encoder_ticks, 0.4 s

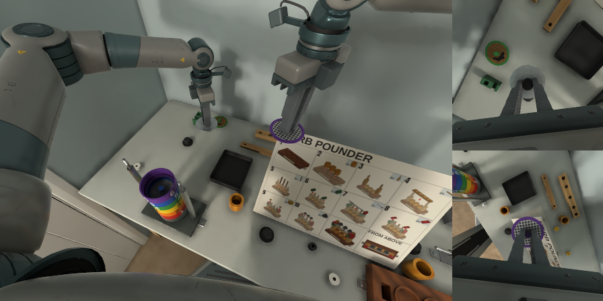R joints 112 30 -89 122 -67 91 50, 452 -90 321, 0 0 -100, 67 -74 0, 14. L joints 95 31 -105 90 -86 78 -4, 657 166 115, 0 0 -100, -89 -46 0, 25. Torso joints 702. Base. Head 8 52. Camera 131 11 620, 61 9 -79, 14 -99 0
3328,2390,1040,3432,1287,3081,2617,14,3131,2396,857,3077,1072,2937,2003,25,702,0,0,2048,2140,2640

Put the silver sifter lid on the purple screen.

3329,2390,1041,3434,1288,3081,2619,9,3131,2397,857,3079,1072,2937,2004,19,702,-7,-11,2097,2140,2640
